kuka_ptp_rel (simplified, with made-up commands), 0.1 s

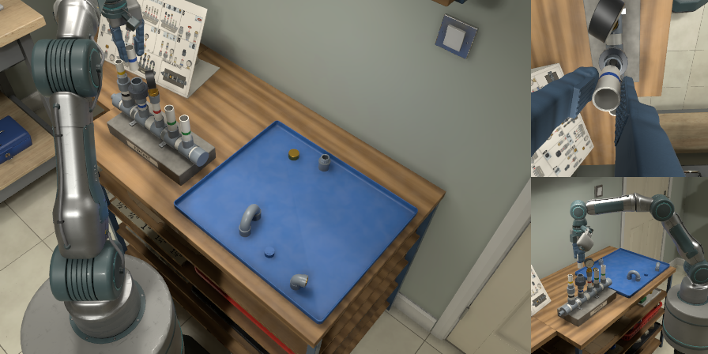R joints -42 30 67 0 83 -28, 490 408 324, -1 -1 -100, -94 35 0, 24. Torso joints 96. Base. Camera -138 -607 1209, 48 40 -78, 65 -76 1

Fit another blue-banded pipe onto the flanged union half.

PTP_REL {A1 -0.07, A2 0.11, A3 1.03, A4 0.00, A5 -1.14, A6 0.07}
GRIP(0.3)
